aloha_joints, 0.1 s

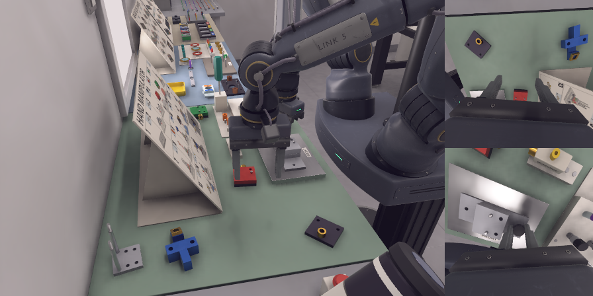R joints -17 38 24 119 -43 48 -133, 327 -11 820, 0 0 -100, 45 -89 0, 23. L joints 8 22 13 98 -28 64 -80, 458 244 907, 0 0 -100, 99 -12 0, 72. Torso joints 430. Base. Camera 587 753 1323, -10 -82 -56, -99 14 -4
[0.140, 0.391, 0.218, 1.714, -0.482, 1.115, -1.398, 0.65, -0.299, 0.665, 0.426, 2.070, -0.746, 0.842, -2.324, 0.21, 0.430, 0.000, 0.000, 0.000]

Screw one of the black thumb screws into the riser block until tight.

[0.140, 0.391, 0.218, 1.713, -0.481, 1.116, -1.398, 0.65, -0.386, 0.649, 0.317, 2.070, -0.674, 0.801, -1.897, 0.00, 0.429, 0.000, 0.000, 0.000]
